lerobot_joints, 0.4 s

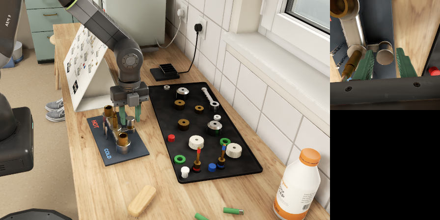R joints 4 37 100 0 43 -99, 485 -98 62, 0 0 -100, 100 7 0, 38. Torso joints 542. Base. Camera 299 -918 670, 29 78 -56, 95 -32 4
{"j1.pos": 4.5, "j2.pos": 37.4, "j3.pos": 99.7, "j4.pos": 0.2, "j5.pos": 42.7, "j6.pos": -98.5, "grip.pos": 35, "t1.pos": 541.6, "forward.pos": 0.0, "left.pos": 0.0, "turn_left.pos": 0.0}

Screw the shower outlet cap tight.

{"j1.pos": 4.5, "j2.pos": 37.4, "j3.pos": 99.8, "j4.pos": 0.2, "j5.pos": 42.6, "j6.pos": -98.5, "grip.pos": 0, "t1.pos": 541.6, "forward.pos": 0.1, "left.pos": 0.1, "turn_left.pos": 0.0}
